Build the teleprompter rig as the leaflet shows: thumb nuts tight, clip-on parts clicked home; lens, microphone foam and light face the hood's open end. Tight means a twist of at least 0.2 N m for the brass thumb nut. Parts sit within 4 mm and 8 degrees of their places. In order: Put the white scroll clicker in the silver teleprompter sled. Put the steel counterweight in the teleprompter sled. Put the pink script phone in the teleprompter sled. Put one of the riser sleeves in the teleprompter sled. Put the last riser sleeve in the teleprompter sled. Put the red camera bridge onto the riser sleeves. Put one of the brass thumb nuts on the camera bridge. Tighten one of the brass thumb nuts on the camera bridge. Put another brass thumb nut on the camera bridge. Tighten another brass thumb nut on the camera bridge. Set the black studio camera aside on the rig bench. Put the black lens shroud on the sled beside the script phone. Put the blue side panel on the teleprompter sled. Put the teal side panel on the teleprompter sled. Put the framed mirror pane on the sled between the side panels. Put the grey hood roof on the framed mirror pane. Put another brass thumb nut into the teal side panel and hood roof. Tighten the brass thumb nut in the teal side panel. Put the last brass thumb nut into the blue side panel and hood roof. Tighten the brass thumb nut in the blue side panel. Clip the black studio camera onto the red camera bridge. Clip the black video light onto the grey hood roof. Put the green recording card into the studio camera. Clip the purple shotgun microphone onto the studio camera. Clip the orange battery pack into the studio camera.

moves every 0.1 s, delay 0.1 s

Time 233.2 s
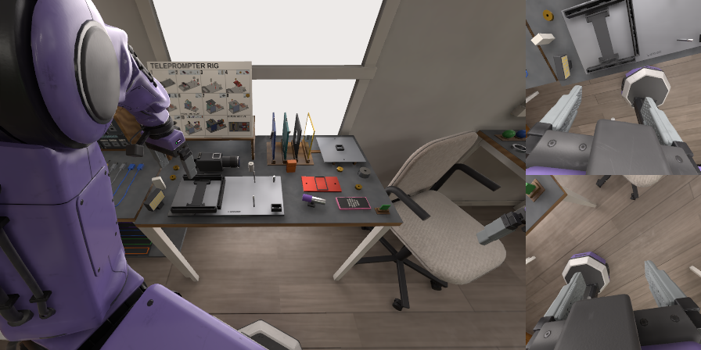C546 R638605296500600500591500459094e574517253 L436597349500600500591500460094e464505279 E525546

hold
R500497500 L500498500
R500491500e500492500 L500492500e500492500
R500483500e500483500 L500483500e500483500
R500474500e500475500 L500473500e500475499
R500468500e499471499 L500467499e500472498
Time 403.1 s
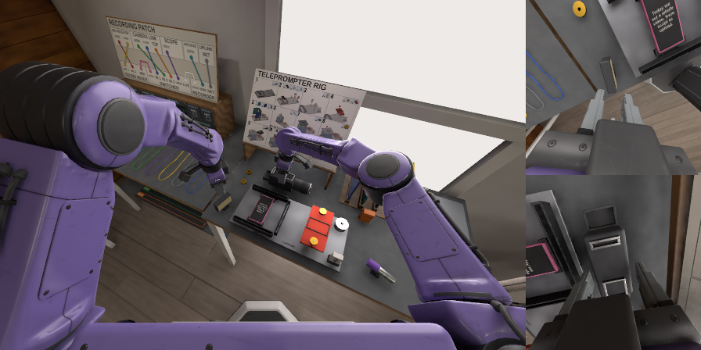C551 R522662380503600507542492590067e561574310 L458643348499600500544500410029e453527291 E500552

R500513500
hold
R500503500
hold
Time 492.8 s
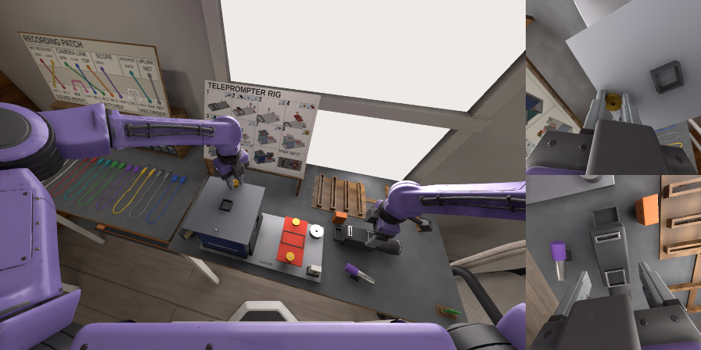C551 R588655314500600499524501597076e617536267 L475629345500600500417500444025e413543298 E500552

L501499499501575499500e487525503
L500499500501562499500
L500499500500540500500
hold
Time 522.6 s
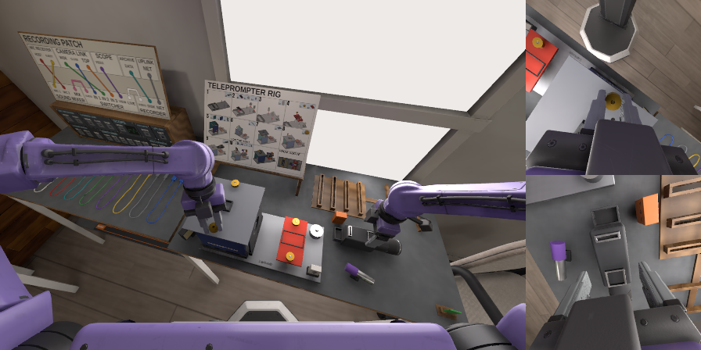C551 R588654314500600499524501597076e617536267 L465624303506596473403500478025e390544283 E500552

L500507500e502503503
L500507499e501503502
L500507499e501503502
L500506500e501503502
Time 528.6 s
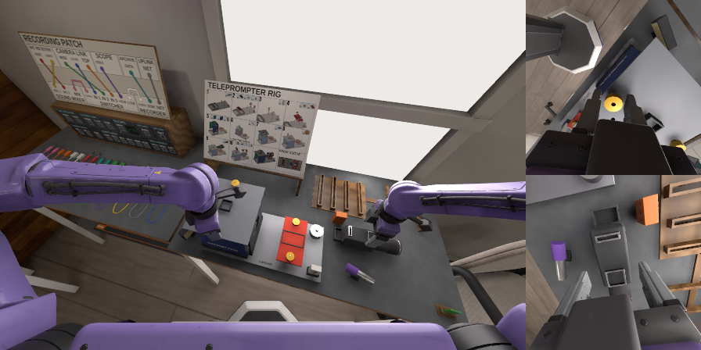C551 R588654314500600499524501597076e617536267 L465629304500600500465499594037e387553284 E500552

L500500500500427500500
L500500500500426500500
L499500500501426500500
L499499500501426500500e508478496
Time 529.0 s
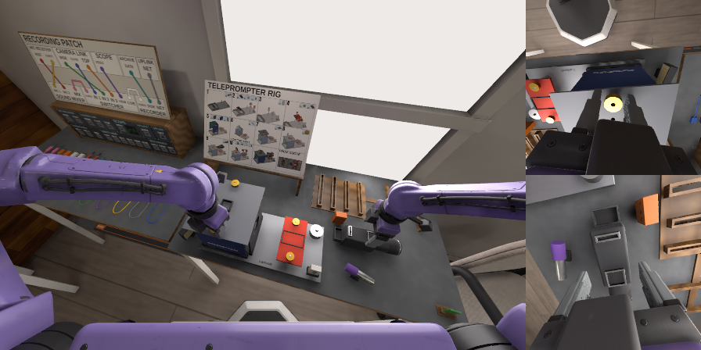C551 R588654314500600499524501597076e617536267 L465629304500600500408500539037e388547283 E500552

L500499500500426500500
L500499500500425500500e510480497
L500500500500425500500
L500500500500425501500
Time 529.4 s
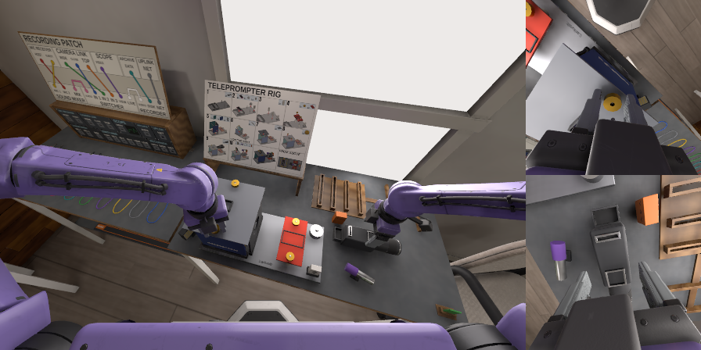C551 R588654314500600499524501597076e617536267 L465629304500600500409500459037e391540282 E500552

L500500500500426501500e515476496
L500500500500426500500
L500500500500426500500
L499500500500425500500e520473492
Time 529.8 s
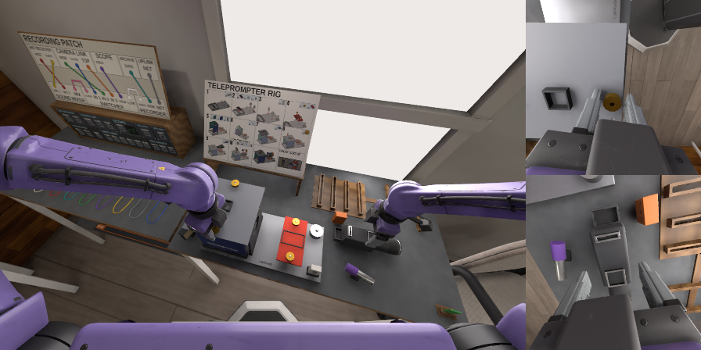C551 R588654314500600499524501597076e617536267 L465629304500600500469500405037e396532281 E500552

L499499500500425500500
L500499500500425500500e525472491
L500499500500426500500
L500500500500426500500e531473489
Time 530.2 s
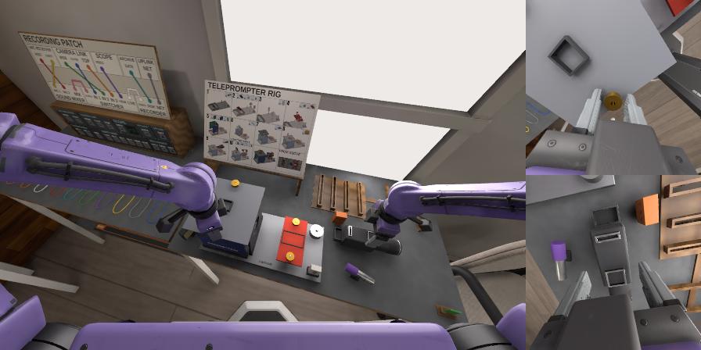C551 R588654314500600499524501597076e617536267 L465629304500600500550500414037e403523278 E500552

L500500500500426501500
L500500500500426501500e536475486
L500500500501438500500
L500500501501460500500
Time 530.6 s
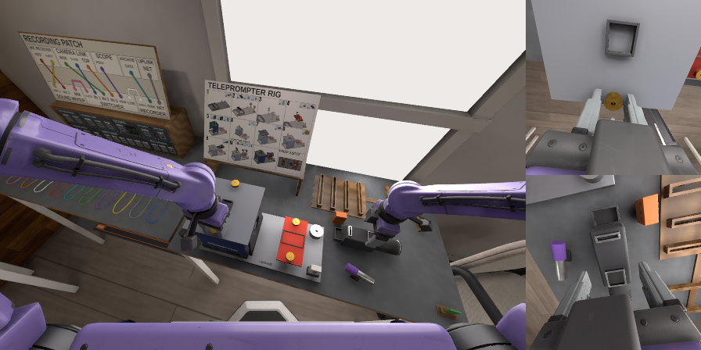C551 R588654314500600499524501597076e617536267 L465629304500600499598500479037e414514274 E500552

hold
L499500500
L499500500500499500463
hold
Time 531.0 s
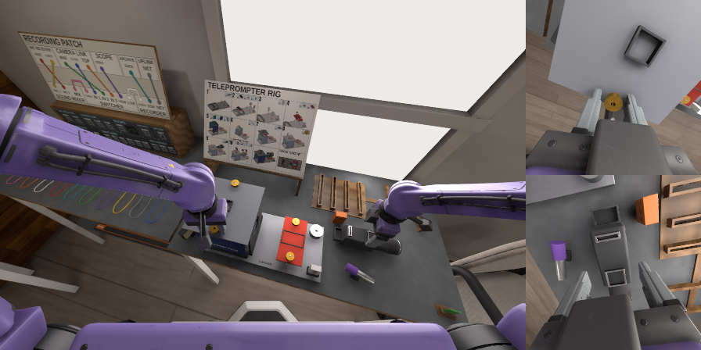C551 R588654314500600499524501597076e617536267 L465629304500600500600500504037e420511272 E500552

hold
hold
L499500500500513500500
L500500500499535500500e478512508
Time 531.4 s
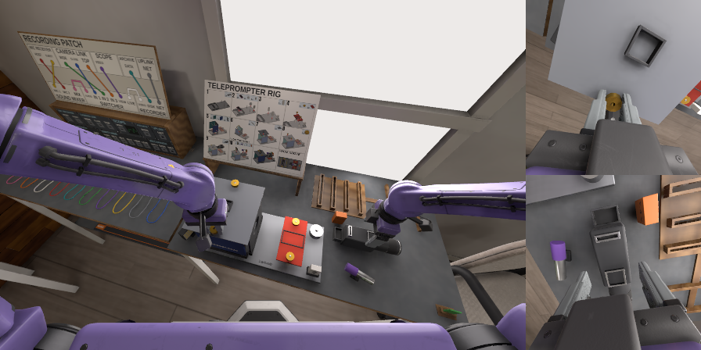C551 R588654314500600499524501597076e617536267 L465629304500600500600500503024e420511272 E500552

L500500499499556500500
L500500500499568500500e462526515
L499499500499572500500
L500499500499574499500
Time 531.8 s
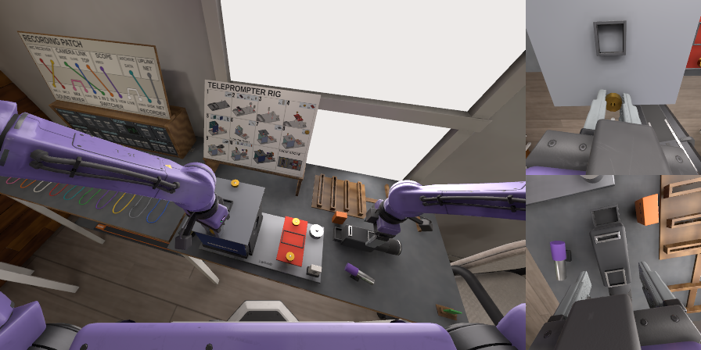C551 R588654314500600499524501597076e617536267 L465629304499600500585501447024e412516275 E500552

L500500500499574499500e468530512
L500500499499574499500
L500500499500574500500e475531510
L500500499500574500500
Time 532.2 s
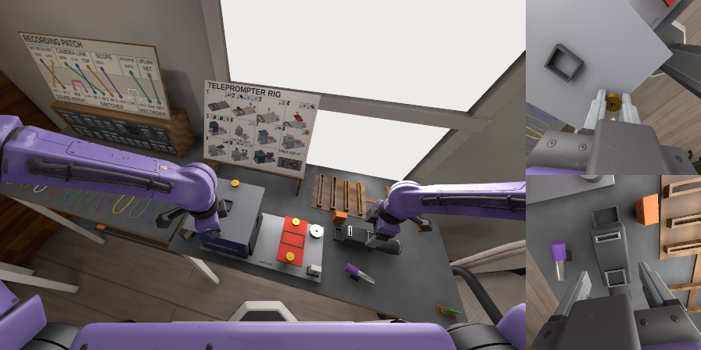C551 R588655314500600499524501597076e617536267 L465629304500600500518500402024e402525279 E500552

L500499499499575500500
L500499500499575500500e482527506
L500499500499575500500
L500499499499574500500
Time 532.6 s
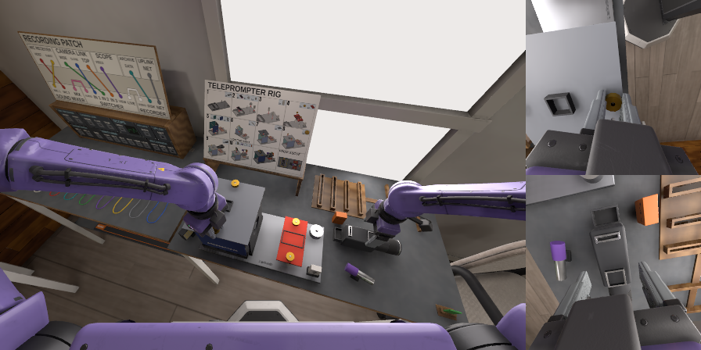C551 R588654314500600499524501597076e617536267 L465629304499600500439500421024e395534281 E500552

L500500499500574500500e487525504
L500500499500574500500
L500499499500575500500
L500499500499575500500e491522503
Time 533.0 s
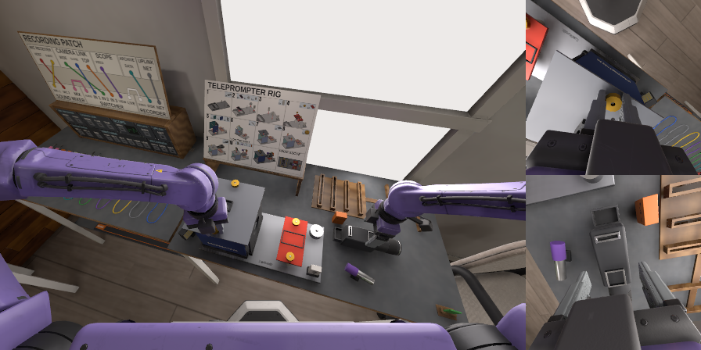C551 R588654314500600499524501597076e617536267 L465629304500600501400500491024e391542283 E500552

L500499500499575500500
L500499500499574500500
L500499499500574500500e492519501
L500499499500574500500
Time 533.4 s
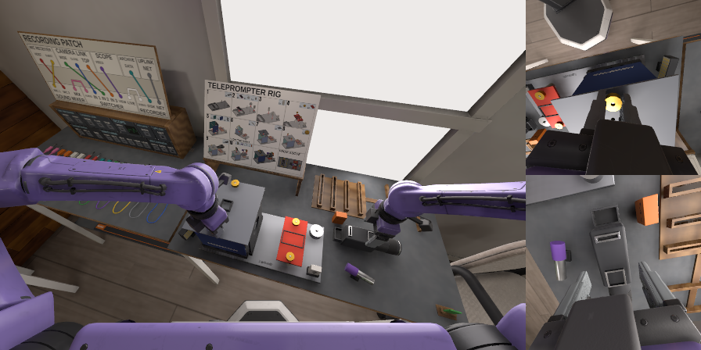C551 R588654314500600499524501597076e617536267 L465629304500600500427500568024e388549283 E500552

L500500499500562500500
L500500500500540500500
L500499500
L500499500
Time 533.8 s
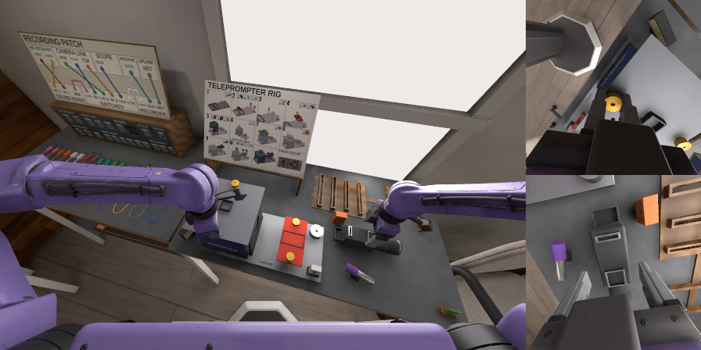C551 R588654314500600499524501597076e617536267 L465629304500600501481499598024e386554284 E500552

L500499500500502500500
hold
hold
L500499499500500500513
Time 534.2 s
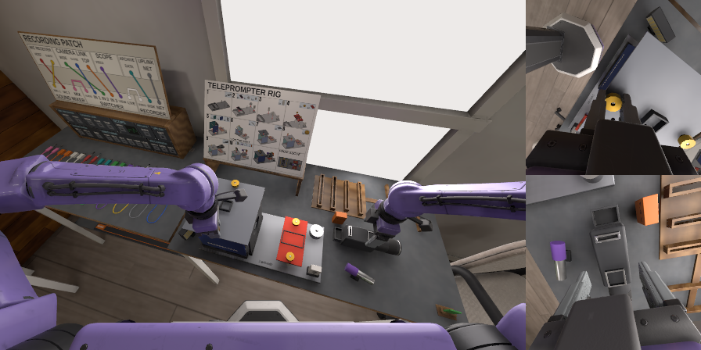C551 R588654314500600499524501597076e617536267 L465629304500600501484499599024e386554284 E500552

hold
hold
L500500500
L500500500500496500500
L500500500500477500500e501497500
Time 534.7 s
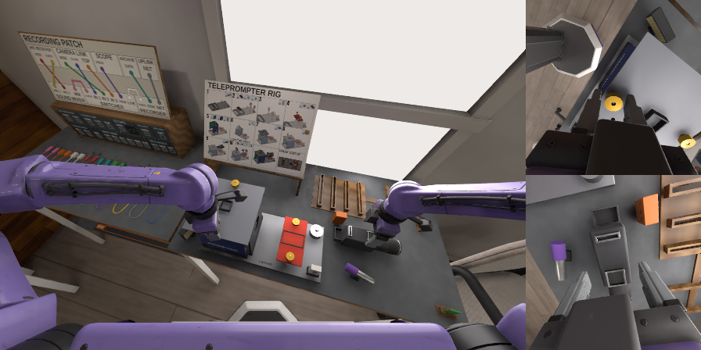C551 R588654314500600499524501597076e617536267 L465629304500600501484499599037e386554284 E500552

L500500500500454500500
L500500500500437500500
L499500500500429500500e507483499
L500500500500426500500
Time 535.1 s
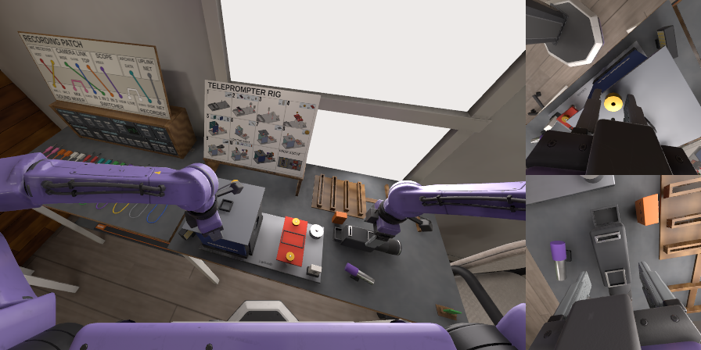C551 R588654314500600499524501597076e617536267 L465629304500600501448499586037e387551284 E500552

L500500500500425500500e508483499
L500500500500425500500
L500500500500426500500
L499499500500426500500e510478496
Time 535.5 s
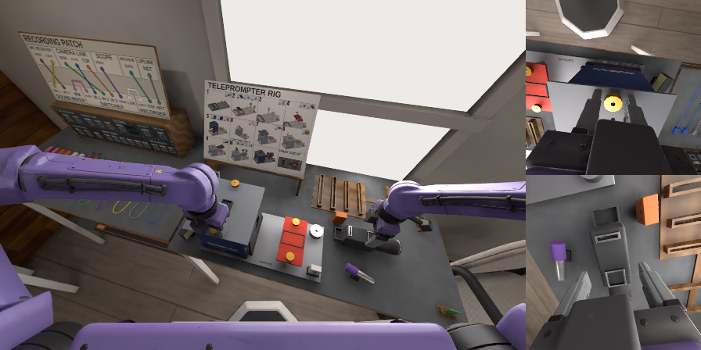C551 R588654314500600499524501597076e617536267 L465629304500600500400500509037e390544283 E500552

L499499500500426501500
L499499500500425501500e512478497
L500500500500425501500
L500500500500425500500
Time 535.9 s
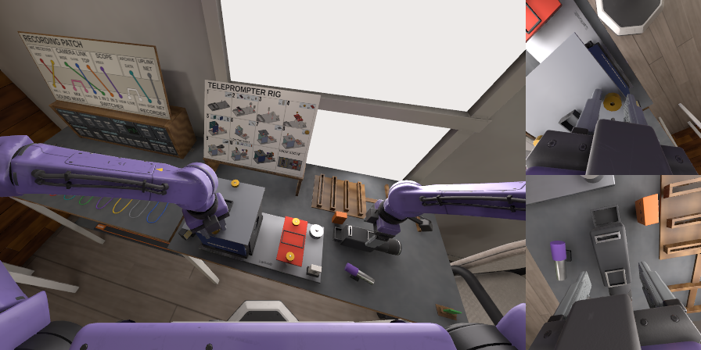C551 R588654314500600499524501597076e617536267 L465629304499600500419500441037e393538282 E500552

L500500500500426500500e517475494
L500500500500426500500
L500500500500426500500e520474492
L500500500500425500500e523473491
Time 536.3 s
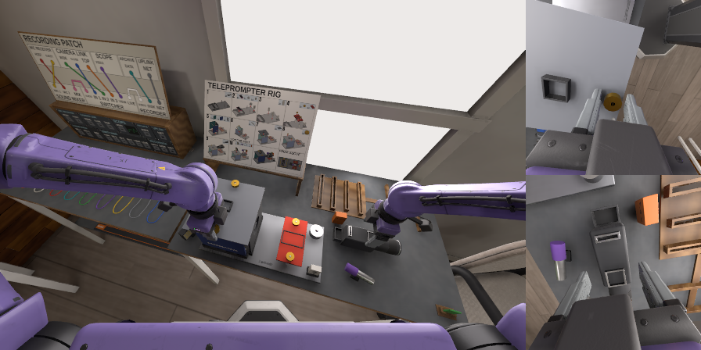C551 R588654314500600499524501597076e617536267 L465629304500600500490500401037e398530280 E500552

L500500500500425501500
L500500499500425501500e528472489
L500499500500426501500
L499499500501426500500
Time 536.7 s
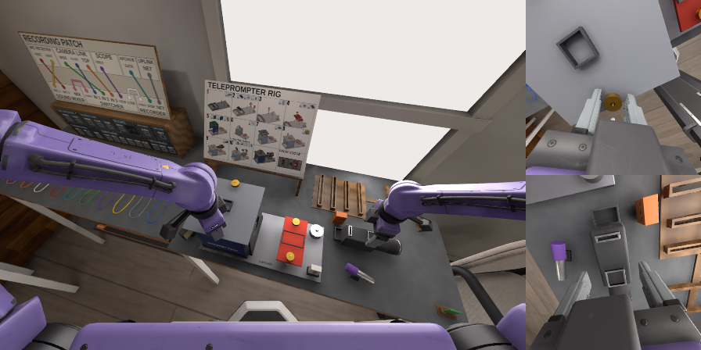C551 R588654314500600499524501597076e617536267 L465629304500600499567500426037e407520277 E500552

L499499500501429500500e533475486
L499500500501449500500
L500500500500471500500
hold
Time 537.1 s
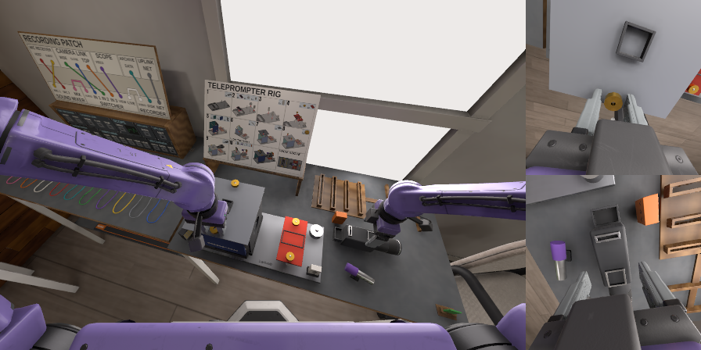C551 R588654314500600499524501597076e617536267 L465629304500600500600500494037e417512273 E500552

L500500501500497500463
hold
hold
hold
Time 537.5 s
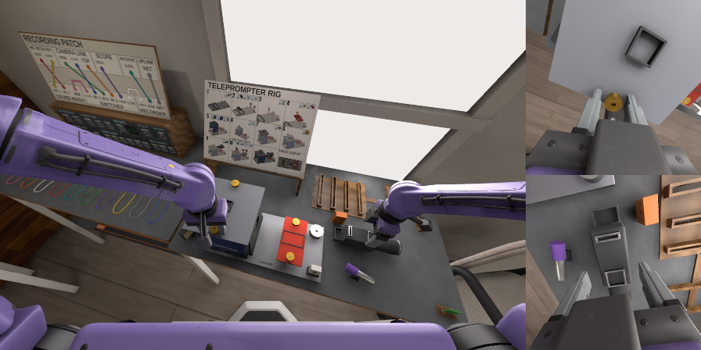C551 R588654314500600499524501597076e617536267 L465629304500600500600500504037e418512273 E500552

hold
hold
L499500499500504500500
L499500499500524500500
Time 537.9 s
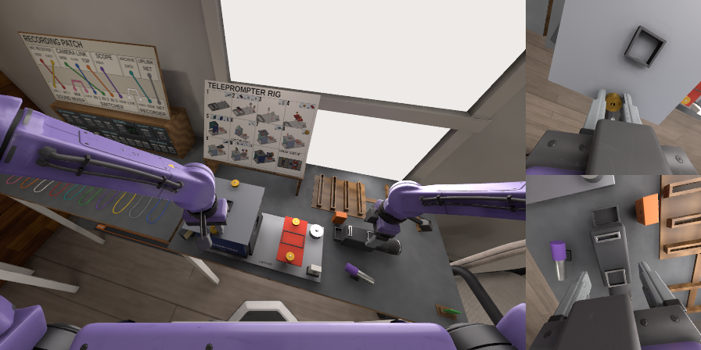C551 R588654314500600499524501597076e617536267 L465629304500600500600500504025e418512273 E500552

L500500499499546500500
L500500500499564500500e466524513
L500500500499571500500
L500500500499573499500
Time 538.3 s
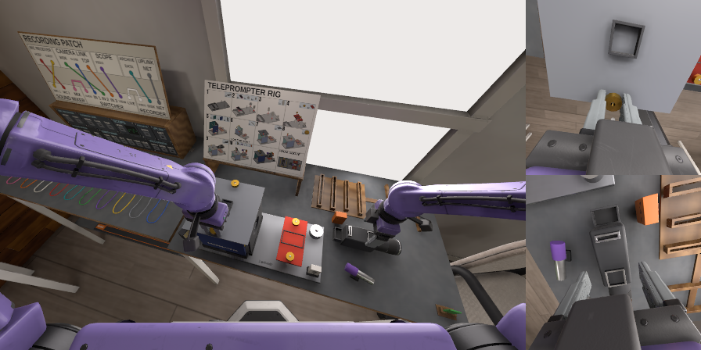C551 R588654314500600499524501597076e617536267 L465629304499600500594501465025e413515275 E500552

L500500500499574499500e467531512
L500500500499574499500
L500500500500574500500e472531510
L500500500500574500500
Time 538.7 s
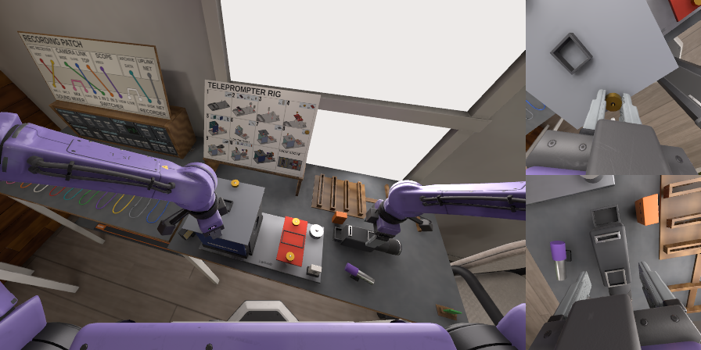C551 R588654314500600499524501597076e617536267 L465629304499600500538500408025e402525279 E500552

L500500499500575500500
L500500500499575500500e482527507
L500500500499575500500
L500500500499574500500
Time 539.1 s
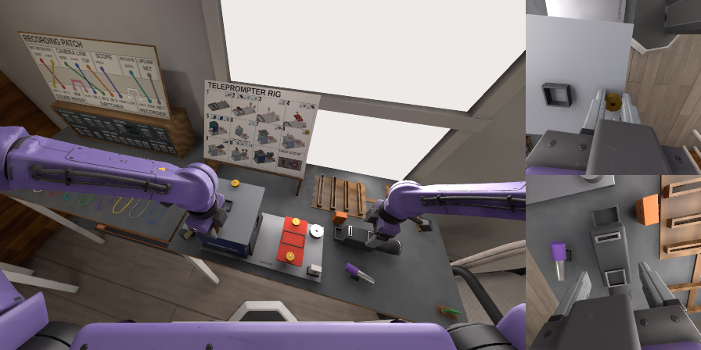C551 R588654314500600499524501597076e617536267 L465629304499600500457500410025e396534281 E500552

L500500500500574500500e486525504
L500500499500574500500
L500500499500575500500
L500500499499575500500
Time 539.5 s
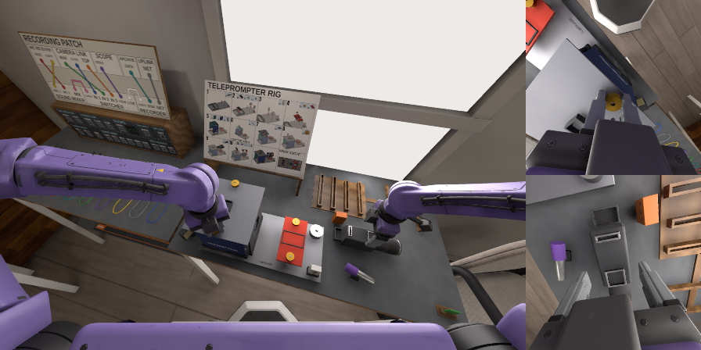C551 R588654314500600499524501597076e617536267 L465629304499600500404499471025e391542283 E500552

L500500500499575500500e490521502
L500500500499574500500
L500500500500574499500
L500500500500574499500e492520500
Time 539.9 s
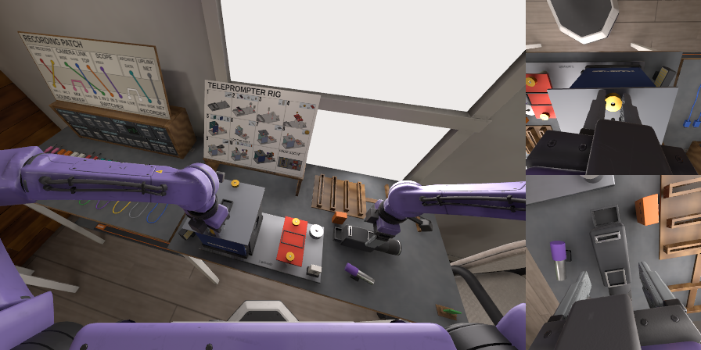C551 R588654314500600499524501597076e617536267 L465629304499600500414499551025e388548284 E500552

L500500499500571499500
L500500499500552500500
hold
hold
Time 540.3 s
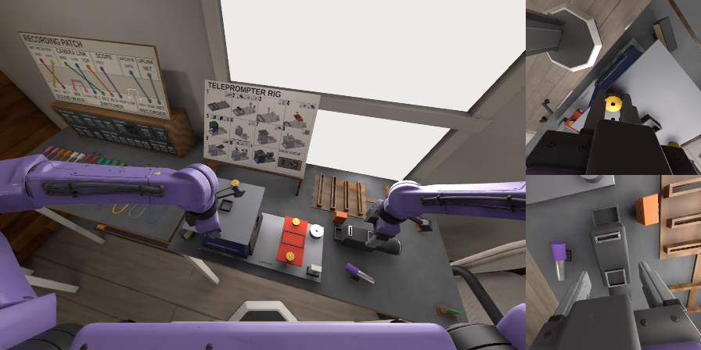C551 R588654314500600499524501597076e617536267 L465629304500600501475499597025e386554284 E500552

hold
hold
hold
L500499500499500500512
hold
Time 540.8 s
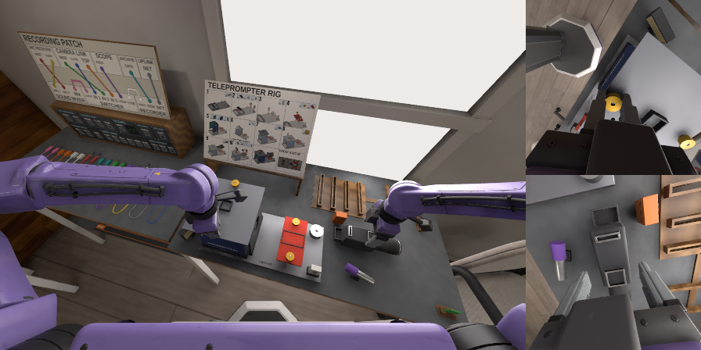C551 R588654314500600499524501597076e617536267 L465629304500600501484499599025e386554284 E500552

hold
L500500500
L500500500500488500500
L500500500500466500500e502494500
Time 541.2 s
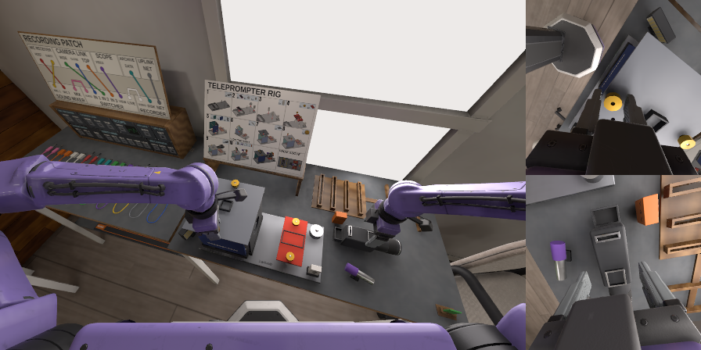C551 R588654314500600499524501597076e617536267 L465629304500600500484500599037e386554284 E500552

L500500500501445500500
L500500500500432500500
L500500499500427500500e507484499
L500500499500425500500
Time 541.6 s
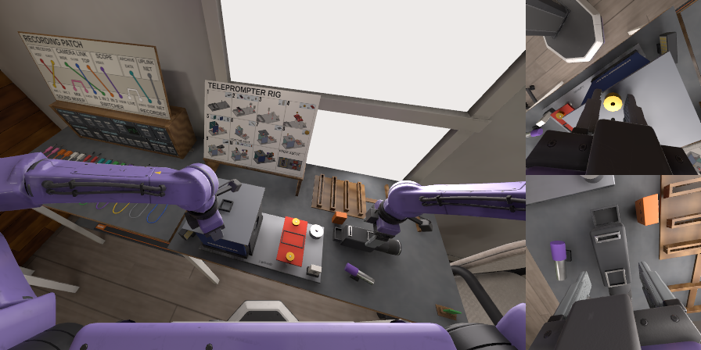C551 R588655314500600499524501597076e617536267 L465629304500600500440500580037e387551284 E500552

L499500500500425501500
L499500500500425501500e508480498
L500500500500426500500
L500500500500426500500
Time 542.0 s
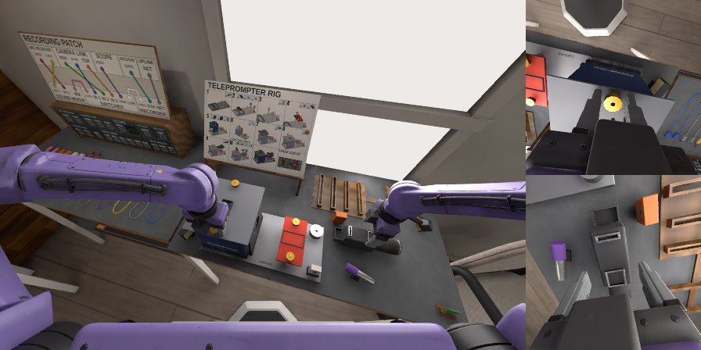C551 R588654314500600499524501597076e617536267 L465629304500600500400500509037e389545283 E500552

L500499500500426500500e510478496
L500499500500425501500
L500499500500425501500e514477496
L500500500500425501500
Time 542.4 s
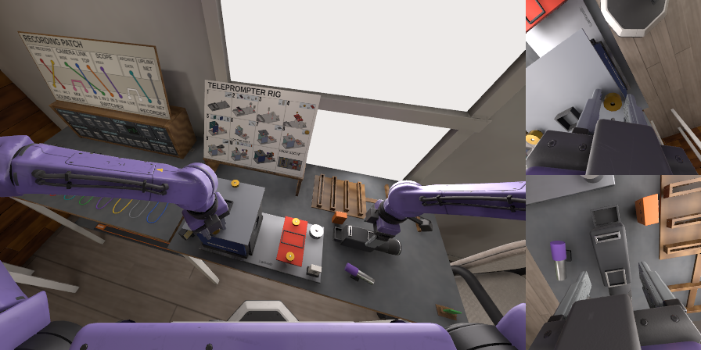C551 R588654314500600499524501597076e617536267 L465629304500600500426500433037e393538282 E500552

L500500500500426500500e516476494
L499500500501426500500
L499500500501426500500e521473492
L499500500500425500500
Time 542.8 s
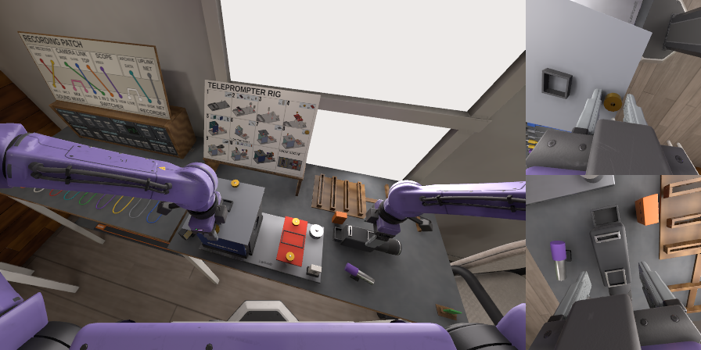C551 R588654314500600499524501597076e617536267 L465629304500600500500500400037e398529280 E500552

L500500500500425500500e526473491
L500500500500425500500
L500500500500426500500e532473488
L500500500500426500500
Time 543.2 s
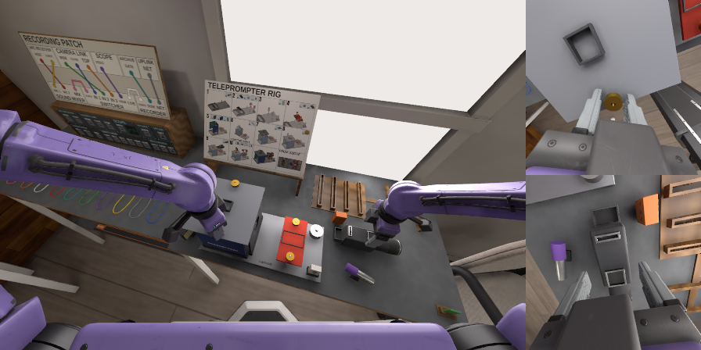C551 R588654314500600499524501597076e617536267 L465629304500600500581500441037e410518276 E500552

L500499500500438500500e529479488
L500499500500460500500
hold
hold
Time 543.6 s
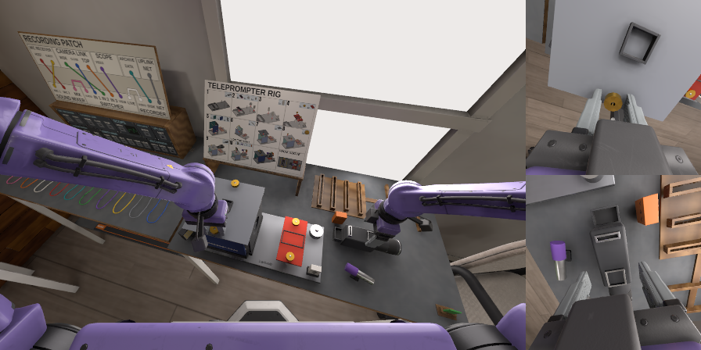C551 R588654314500600499524501597076e617536267 L465629304500600500600500499037e416513274 E500552

L499500500500499500463
hold
hold
hold
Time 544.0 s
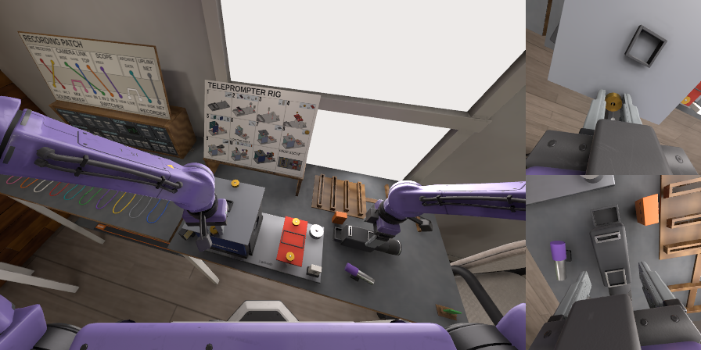C551 R588654314500600499524501597076e617536267 L465629304500600500600500504025e417512273 E500552

L500500500500513500500
L500500500500535500500
L500500500500556500500e471521512
L500500500500568500500
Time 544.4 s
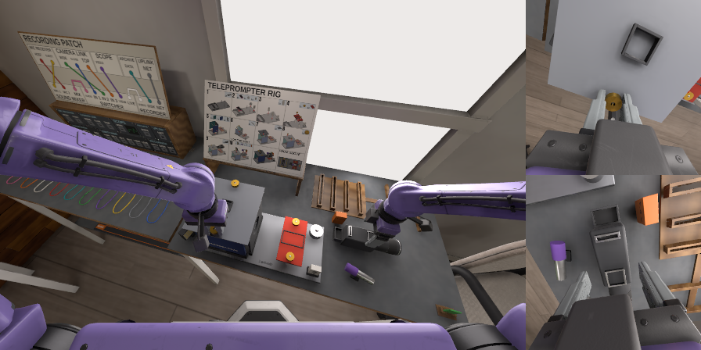C551 R588654314500600499524501597076e617536267 L465629304500600500599500484025e413515275 E500552

L500500500499573500500e464530514
L500500500499574500500
L500500500499574500500
L500500500499574499500e473530509
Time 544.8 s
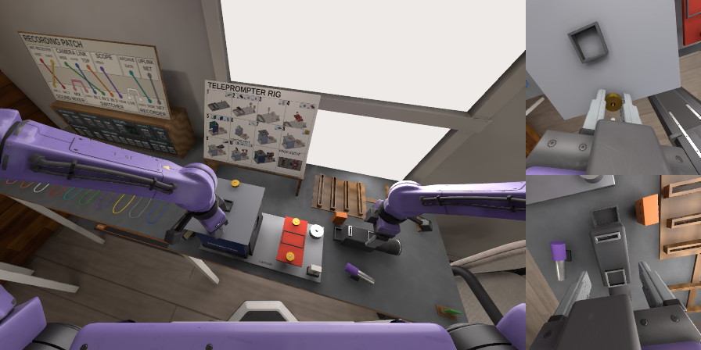C551 R588654314500600499524501597076e617536267 L465629304499600500565500424025e405522278 E500552

L500500500499574499500
L500500499499574499500e477530507
L500500499500574500500
L500500499500575500500e482528506
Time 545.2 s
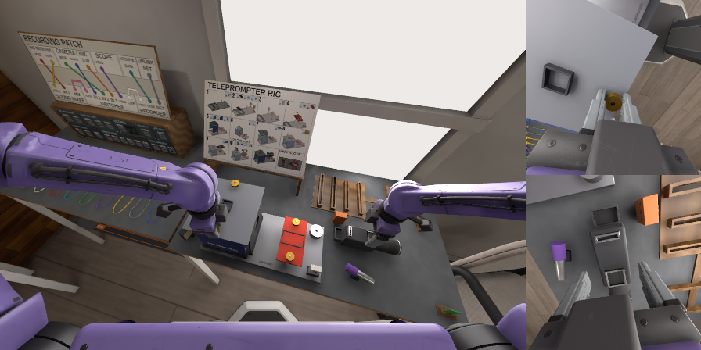C551 R588654314500600499524501597076e617536267 L465629304500600500477500403025e396533281 E500552

L500500499500575500500
L500500499499575500500
L500500500499574500500e488524504
L500500500499574500500
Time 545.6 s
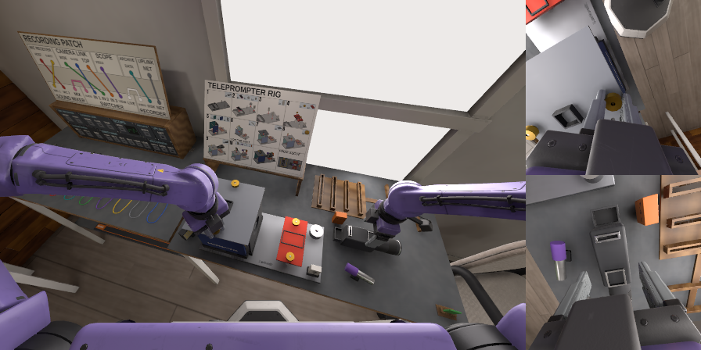C551 R588654314500600499524501597076e617536267 L465629304500600501418500443025e392539282 E500552

L500500500500574500500
L500500499500575500500e491521502
L500500499500575500500
L500500499500575500500
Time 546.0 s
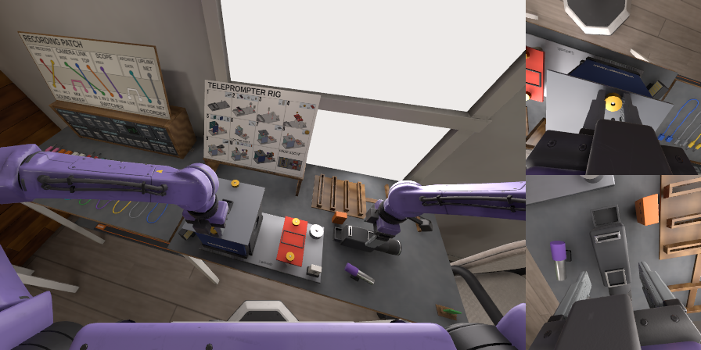C551 R588654314500600499524501597076e617536267 L465629304500600501405499532025e388548283 E500552

L500500500499575500500e493520502
L500500500499574500500
L500500500499562500500
L500500500500540500500
